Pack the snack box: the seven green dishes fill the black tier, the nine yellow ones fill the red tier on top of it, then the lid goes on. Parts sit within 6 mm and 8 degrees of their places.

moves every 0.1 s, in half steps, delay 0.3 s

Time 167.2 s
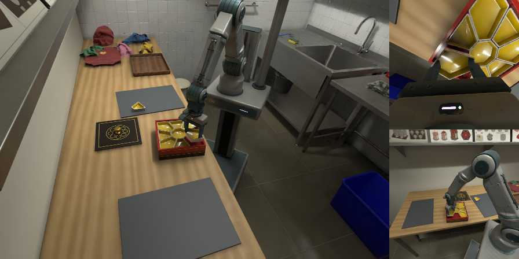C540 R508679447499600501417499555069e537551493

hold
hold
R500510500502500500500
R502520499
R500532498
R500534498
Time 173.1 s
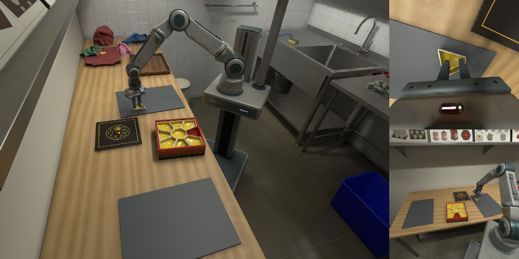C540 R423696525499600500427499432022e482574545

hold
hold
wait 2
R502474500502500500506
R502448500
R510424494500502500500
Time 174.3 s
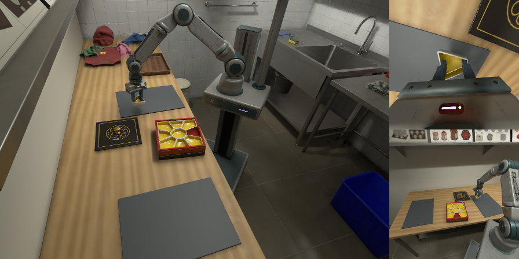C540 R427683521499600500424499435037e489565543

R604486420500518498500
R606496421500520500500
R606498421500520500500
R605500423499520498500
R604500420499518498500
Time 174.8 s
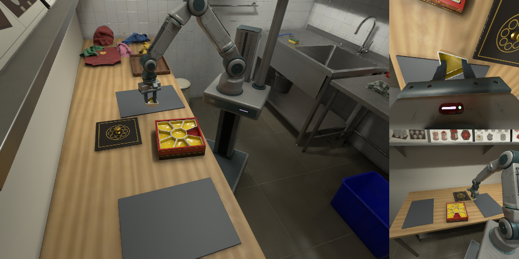C540 R452676502499600500415499447037e504552532

R606502421500518500500
R606500421500518500500
R606502421500520498500
R606506421499520498500
R603510422498518500500
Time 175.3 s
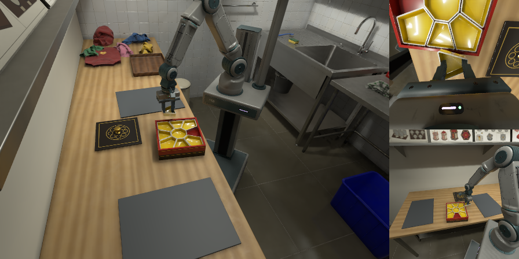C540 R479676483499600500407499462037e517546520

R596510429500516500500
R582510442500514498500
R555508460500510498500
R530506478498506500500
R511502490
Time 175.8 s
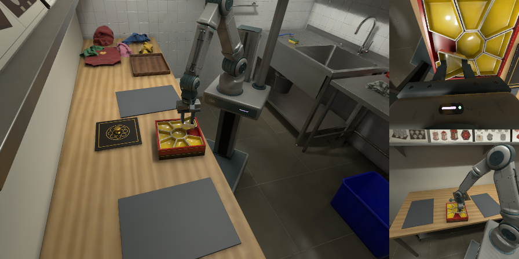C540 R503678465500600501403500477037e527546507

hold
hold
hold
R500512500502500500500
R500524498
R501536496
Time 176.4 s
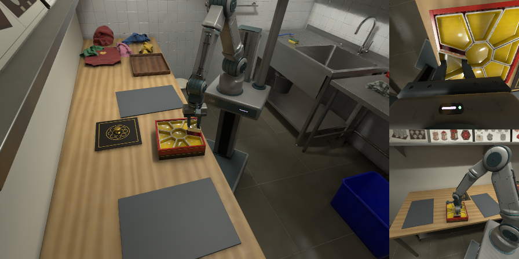C540 R507679462500600500402500479037e529546505

R500538498
R502536500
R502530500
R500522500
R500514502
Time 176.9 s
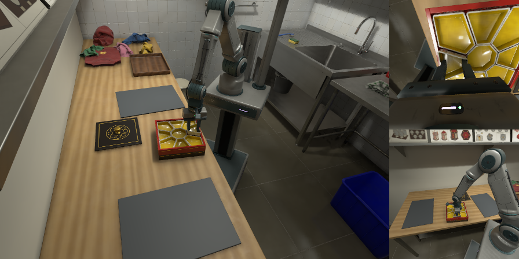C540 R507686462499600501402500479037e526551499

R500508500
R500504500
hold
hold
R500502500500500500490
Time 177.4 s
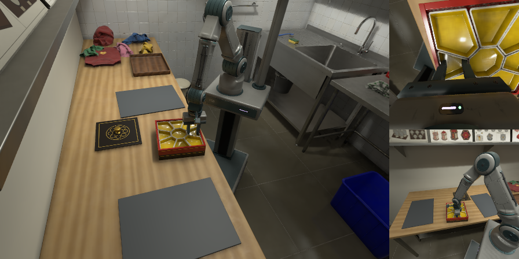C540 R507690462499600501402500480037e525553497

R500502500500500500490
R500502500500500500497
hold
hold
hold
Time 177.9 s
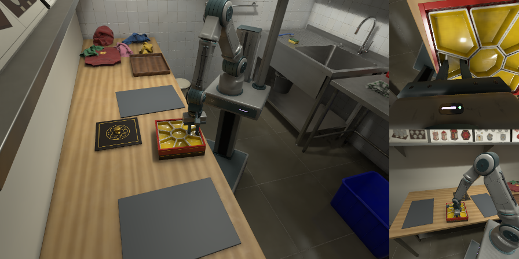C540 R507691462499600501402499480024e525553497

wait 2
R500474500
R498450500
R489448502500502500500
R474468504500504500500
R441484504500512500500
R410490507500518500507
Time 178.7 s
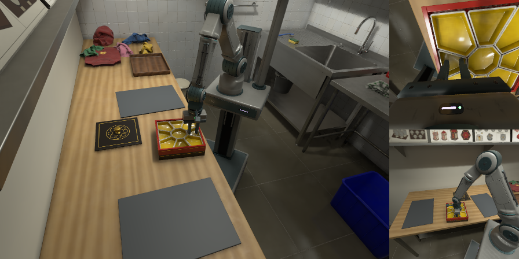C540 R507684462499600501402499479024e527549502

R387494510500524500500
R376498511500524500514
R374500511500524500500
R374500511500524500507
R376500511500526500500
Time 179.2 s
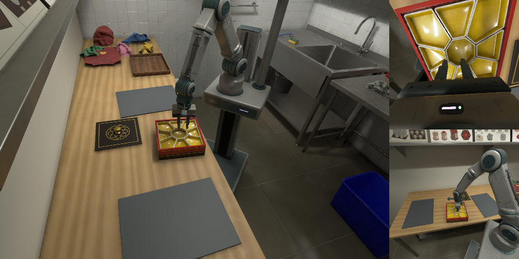C540 R488681463499600501400499493038e518552505

R376500509500526500507
R376500511500526502500
R374500509498524501500
R376502511498524501500
R376508511500526500500
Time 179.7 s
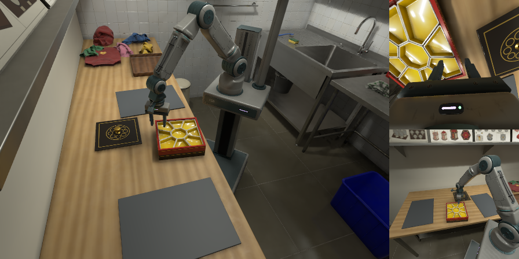C540 R457681466500600501401500515052e503562506

R376518511500526500500
R376528509500524502500
R388532510500522502500
R405532508500520502500
R437522503500512502500
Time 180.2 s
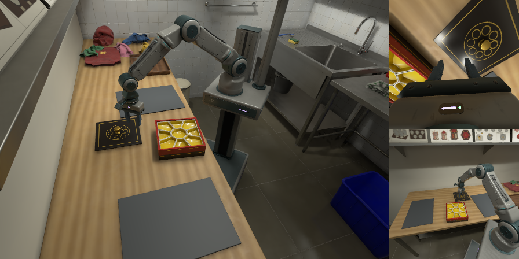C540 R425683468501600500407500536052e488580505

R463514501500506502500
hold
R496502499500502500500
hold
hold
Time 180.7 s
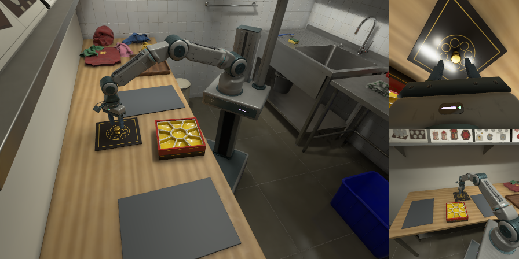C540 R408689469500600500412500547052e480596505

R500500500
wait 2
R499518504
R499534506
R499546506
R498540501
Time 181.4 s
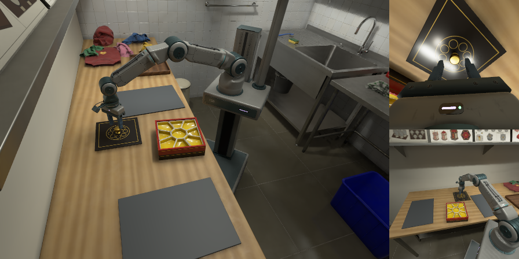C540 R407690469500600500412500547052e480597505

R500532500
R500520500
R500510500
R500506500
hold
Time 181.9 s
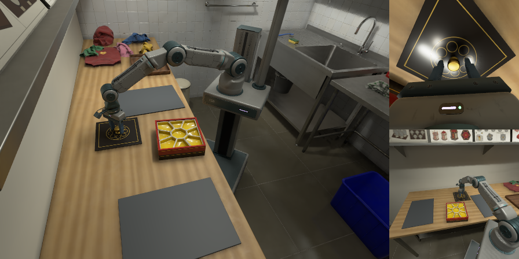C540 R407699470500600501412500547052e478602504

hold
R500498500500500500460
R500498500500500500460
R500500500500500500460
R500500500
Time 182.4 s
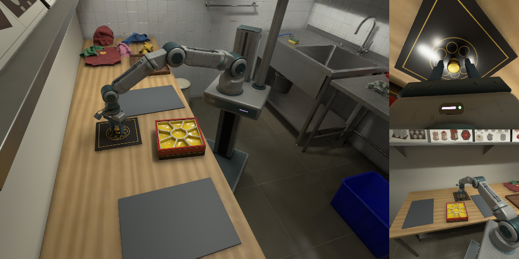C540 R407700470500600500412500547040e478603504

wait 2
R500474500
R502446500
R509424498
R526420496
R556424491500502500500
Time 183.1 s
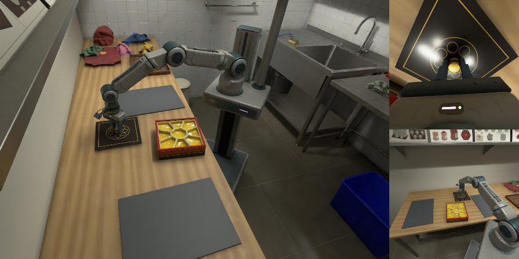C540 R407695470500600500412500547029e479600505

R586428486
R609440485500504500500
R615450483
R617466483500504498500
R619476484500504498500
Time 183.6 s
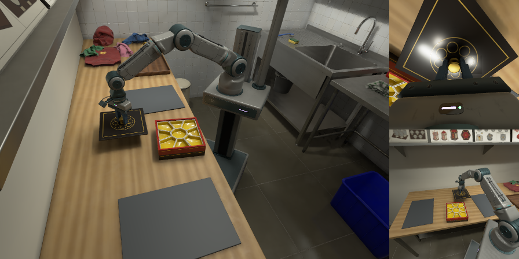C540 R422678468499600500413499549029e490577505

R619488484500504498500
R617494483500504500500
R618498481
R618500481500504500500
R620506482
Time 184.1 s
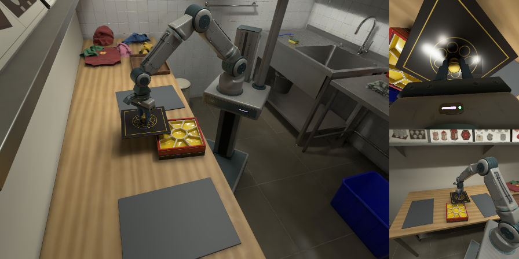C540 R452673464500600500414499552029e508559504

R615510483499504498500
R607512485
R589510489500502498500
R562508492500502500500
R534504496
